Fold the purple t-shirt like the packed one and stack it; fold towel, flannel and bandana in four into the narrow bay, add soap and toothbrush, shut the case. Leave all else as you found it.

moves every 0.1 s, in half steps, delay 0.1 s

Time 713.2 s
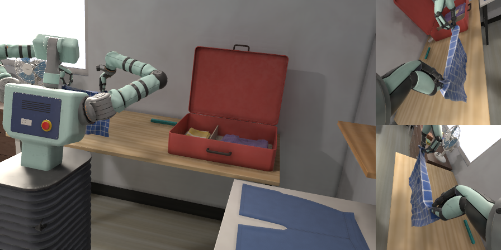C518 R394613708497599488450509586000t514537602i518548605m503548604e470583656 L340613722497599489414492450000t511461601i518455604m504457603e254574686

hold
hold
R500510503 L502510504
R501524508 L504522508
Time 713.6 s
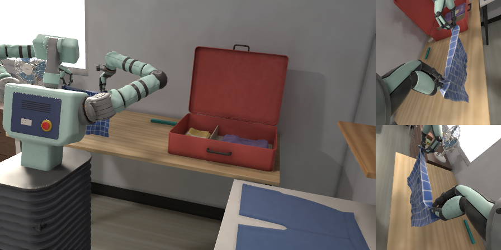C518 R394614708497599488450508586000t514537602i518548605m503548604e470583656 L340614722497599489414492450000t511461601i518455604m504457603e254574686

R502528510 L504528511
R504528511500498500500 L504528511
R501526511 L504526508
R501526511 L504526508500500500500
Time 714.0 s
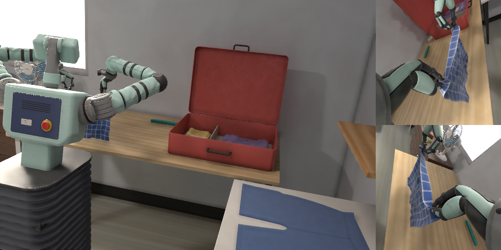C518 R394621711497599488449509586000t514537602i518548605m503548604e470586658 L341620725497599488414491450000t511461601i518455604m504457603e255576688

R503524518 L506526518
R508524528 L508522528
R512522533 L509522533
R510522532 L510522532
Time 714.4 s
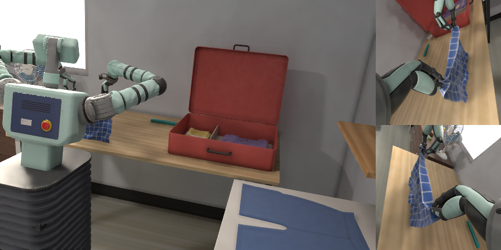C518 R395626716497599488449509585000t514537602i518548605m503548604e470591660 L342626730497599488414491450000t511461601i518455604m504457603e257578691

R509522530503500500500 L509522530503500500500
R509522530 L509520530
R509520530503500500500 L510520532e522508521
R510522532 L510522532503500500500e520510519
